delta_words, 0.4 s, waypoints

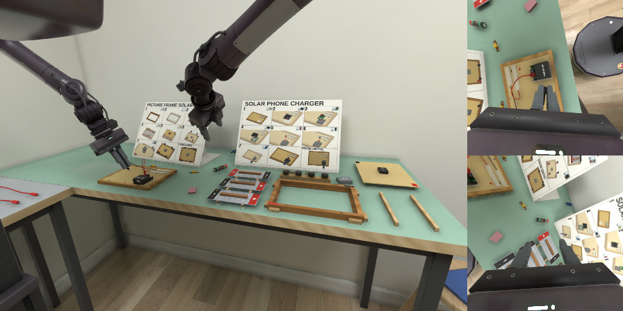R -73 150 746, 7 74 66, 58 -57 58, 57. L -400 273 787, 39 92 6, -56 29 -78, 6. Base. Camera 356, -1 31 95, 100 4 0

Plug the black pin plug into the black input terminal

R right 1 L right 38 up 2 near 11 tipaway 17 cw 10 tipleft 25 close 6 B500500500
